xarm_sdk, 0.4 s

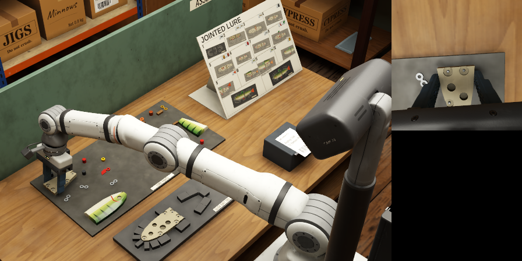R 797 238 29, -1 20 -98, 100 2 -1, 53. Base. Camera -351 843 1312, 52 -55 -66, -73 -69 0
arm.set_servo_cartesian([796.8, 237.9, 29.0, -179.4, -11.8, 90.9])
arm.set_gripper_position(409)
base.move(0.0, 0.0, 0.0)

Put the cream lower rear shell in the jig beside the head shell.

arm.set_servo_cartesian([763.1, 218.0, 71.9, -179.4, -11.8, 90.9])
arm.set_gripper_position(339)
